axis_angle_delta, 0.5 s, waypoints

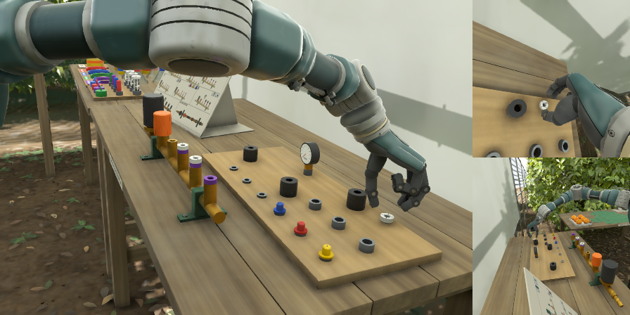R 664 -382 58, -1 0 -100, 87 -50 0, 36, tips 15 22 125, 23 72 126, 6 72 125, -10 40 66, -22 40 59. Base. Camera 94 -815 369, 48 81 -34, 87 -49 4

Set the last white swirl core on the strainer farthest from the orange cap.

position: 0.0 0.0 -2.4; gripper: 1.7; thumb: 0.0 0.9 0.0; index: 0.0 -1.2 0.0; middle: 0.0 -1.0 0.0; ring: 0.0 0.0 0.0; little: 0.0 0.0 -0.1
